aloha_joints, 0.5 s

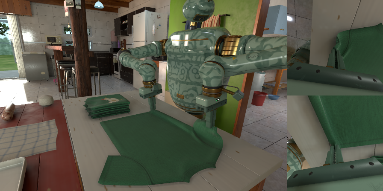R joints 91 11 -98 100 118 -98 34, 381 18 33, -18 2 -98, 98 -9 -18, 4. L joints 112 76 -117 128 116 -97 -12, 354 338 65, -13 2 -99, 99 -6 -13, 4. Torso joints 263. Base. Camera 876 643 338, -55 -79 -29, -82 57 2
[1.949, 1.325, -2.037, 2.241, 2.032, -1.694, -0.217, 0.03, 1.584, 0.186, -1.709, 1.750, 2.066, -1.703, 0.602, 0.04, 0.263, 0.000, 0.000, 0.000]

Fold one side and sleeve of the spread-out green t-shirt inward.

[1.975, 1.104, -1.998, 1.934, 2.302, -1.810, -0.288, 0.02, 1.581, 0.175, -1.667, 1.574, 2.269, -1.774, 0.450, 0.01, 0.263, 0.000, 0.000, 0.000]
